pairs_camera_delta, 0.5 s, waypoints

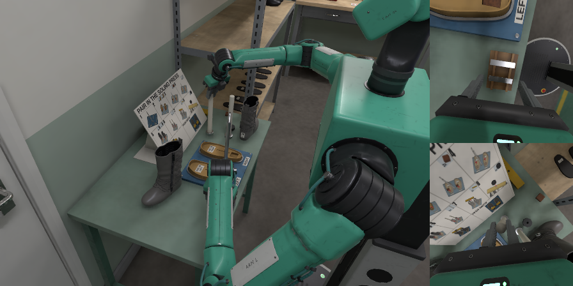R -18 -218 1349, -27 54 80, 77 -38 52, 21. L 20 228 1091, 1 68 73, 93 27 -26, 80. Base. Camera 906, 4 -78 -63

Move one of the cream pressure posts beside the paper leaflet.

R: position x=+0 y=+4 z=+3 rotation rx=+0.3 ry=+0.2 rz=-0.3 grip=-21 | L: position x=+0 y=+0 z=+0 | base forward=+0 left=+0 turn_left=+0.0
